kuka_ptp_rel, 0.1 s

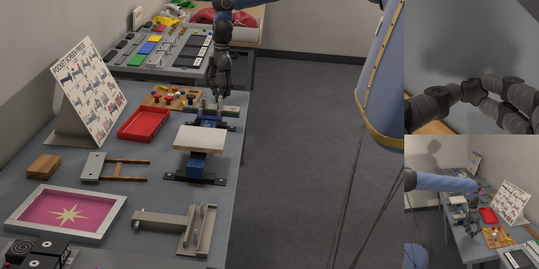R joints 68 80 -84 101 -75 -7 -17, 592 -662 56, 0 0 -100, -59 80 0, 20, tips 0 -22 176, 15 20 178, -15 19 178. Torso joints 773. Base. Camera 476 1348 801, 8 -90 -42, -99 -11 5

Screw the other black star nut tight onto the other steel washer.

PTP_REL {A1 0.49, A2 0.27, A3 0.56, A4 1.18, A5 -1.04, A6 0.15, A7 -3.07}
GRIP(5.0)
